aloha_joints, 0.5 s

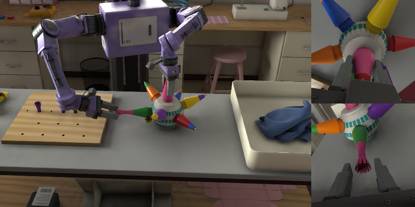R joints 115 47 28 80 39 -71 91, 566 -220 74, 10 91 -41, 97 -18 -17, 44. L joints 110 0 69 49 85 107 -76, 603 2 167, 0 -1 -100, 100 6 0, 40. Torso joints 627. Base. Camera 1866 -440 940, -81 25 -53, 29 96 0
[1.918, 0.003, 1.204, 0.851, 1.481, 1.859, -1.323, 0.43, 2.003, 0.818, 0.494, 1.390, 0.688, -1.247, 1.590, 0.46, 0.627, 0.000, 0.000, 0.000]

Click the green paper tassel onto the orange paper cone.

[1.906, 0.000, 1.202, 0.848, 1.480, 1.852, -1.324, 0.37, 2.262, 0.760, 0.300, 1.383, 0.478, -1.411, 1.832, 0.46, 0.626, 0.000, 0.000, 0.000]
